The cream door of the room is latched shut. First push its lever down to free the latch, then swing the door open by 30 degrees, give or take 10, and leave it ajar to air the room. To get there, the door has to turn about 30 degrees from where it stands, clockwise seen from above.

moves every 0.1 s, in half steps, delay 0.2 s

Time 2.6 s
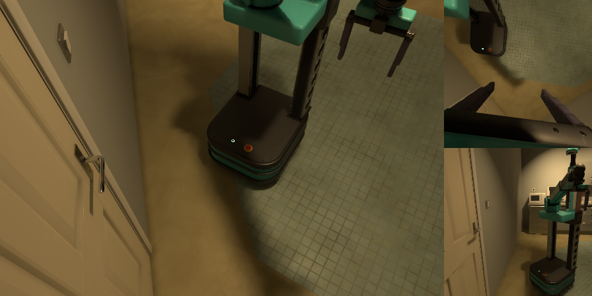C554 R595665438500600500584500446128e586605459

hold
R485504495497502503500
R464512487494504508500
R434520477489508517500
R410528468485510524500
R394534466485508529500
R389536463485506531500
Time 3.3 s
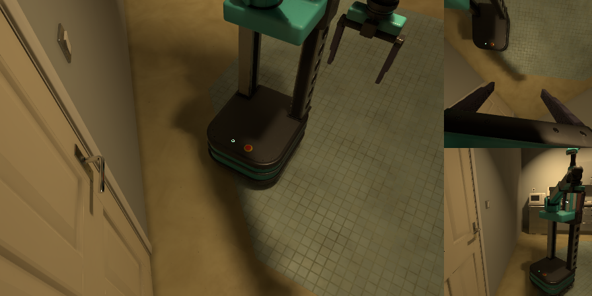C554 R582669433489599493581505442128e581609459

R388534466487506530500
R388532466488506532500
R390530465491502533500
R390530465492500532500
R390530465492500532500
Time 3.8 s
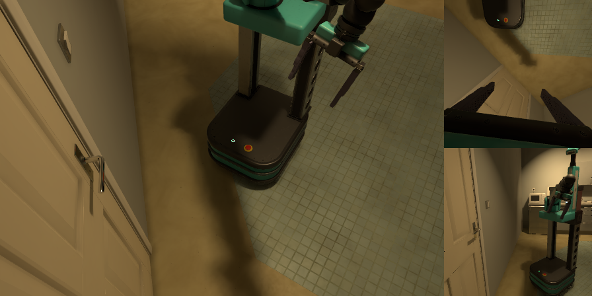C554 R555677425464592484575519437128e574619459

R388530466495500534500
R390530467498498535500
R390528467499496534500
R390528467499494534500
R392528466501494533500
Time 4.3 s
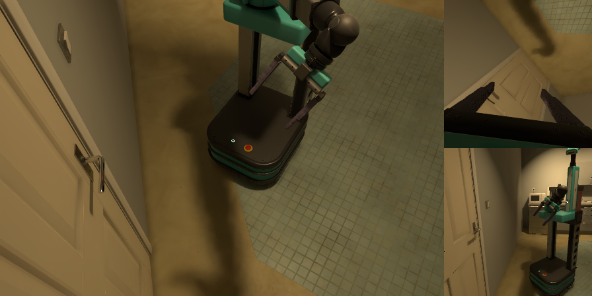C554 R523686415437575481567540437128e562638453

R392526466504494535500
R392526466506492534500
R392526466508492533500
R392524466510490533500
R394524464512490534500
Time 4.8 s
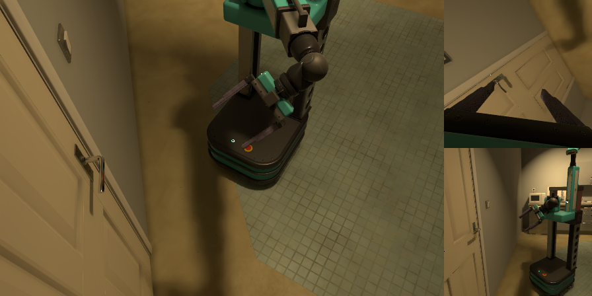C554 R497693407420556479556559442128e552653447

R394524464515490535500
R396524465517488534500
R399524466518488532500
R403522467518488532500
R405520466520488531500
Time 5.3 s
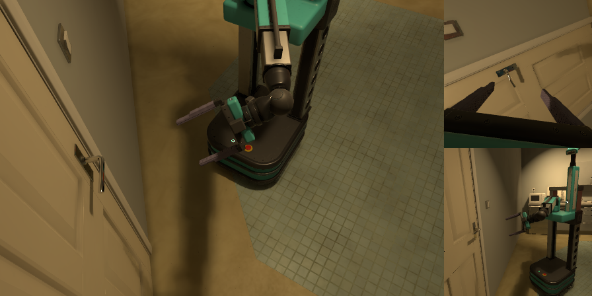C554 R466700397407530477537583458128e532676438

R409518466523486528500
R414518467525486527500
R418516468525486527500
R421516469525488527500
R429512472523488524500
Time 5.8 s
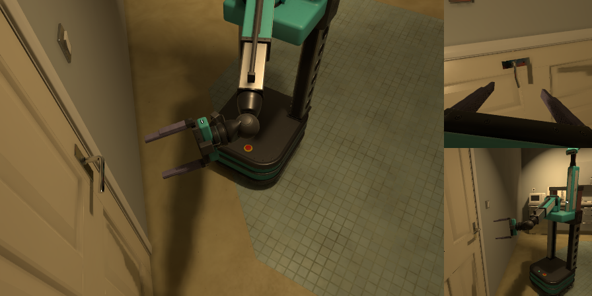C554 R442704388405510470517597480128e513692434

R441512478522490520500
R458506483518492515500
R470506487514494510500
R480504492508496506500
hold
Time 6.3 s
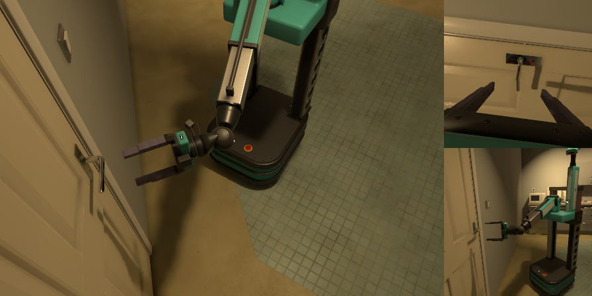C554 R428707383407501463501600499128e499700432

hold
hold
hold
R478500491500500500479
R454500485500500500460
R434500477500500500460
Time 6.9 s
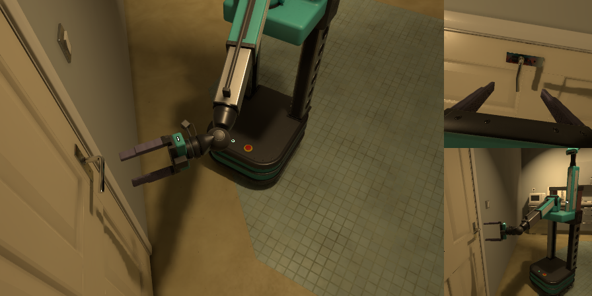C554 R427707382407500462500600500128e497701431

R427500475500500500460
R431500474500500500460
R439500477500500500460
R453500483500500500460
R470500487500498500460
